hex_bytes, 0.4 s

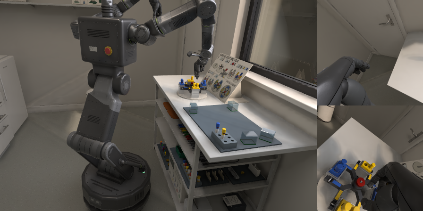R 274 385 1370, 0 100 4, -9 -4 100, 14, tips 15 27 124, 15 68 126, 6 43 72, -10 41 63, -21 39 58. L -10 29 1662, 0 100 0, -41 0 -91, 96, tips 15 12 123, 21 -106 124, 4 -106 125, -13 -107 122, -28 -104 102. Base. Camera 1367, 2 41 91, 100 -4 0

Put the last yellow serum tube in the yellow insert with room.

83E21D7D88067F2AF5DA98008008008008008008057FD81E8017F18198008008007F78057FE800800800000800800800800800800800800800800800800800800800800800800
